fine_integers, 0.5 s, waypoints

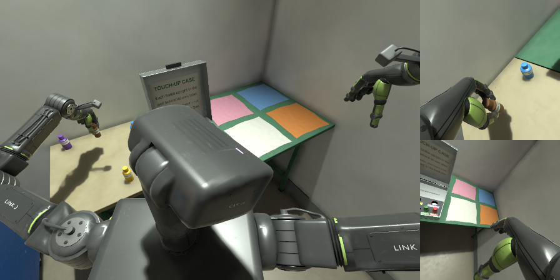R 315 -449 1198, 0 0 -100, 100 0 0, 96, tips 15 -12 123, 21 106 124, 4 106 125, -13 107 122, -28 104 102. L 546 460 940, 1 0 -100, -97 -26 -1, 19, tips 15 -27 124, 24 -62 125, 6 -59 125, -10 -43 56, -22 -42 51. Base. Camera -129 -58 1497, 73 1 -68, 1 -100 -1
31451,-44949,119757,-22206,-22207,-2,9600,1493,-1203,12306,2112,10564,12424,394,10633,12532,-1255,10668,12163,-2815,10435,10223,54558,46019,93950,-24901,19063,-195,1853,1468,-2709,12420,2368,-6180,12515,633,-5943,12516,-999,-4282,5586,-2208,-4216,5060,0,0,0

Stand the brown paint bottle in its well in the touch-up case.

31493,-44920,119762,-22205,-22209,-8,9600,1492,-1200,12307,2112,10562,12425,393,10631,12533,-1256,10666,12164,-2816,10434,10224,50624,36486,93985,-24202,20098,-240,375,1609,-4083,12029,2267,-5577,12315,633,-5344,12216,-1010,-4303,5576,-2142,-4134,5092,11,-25,-10
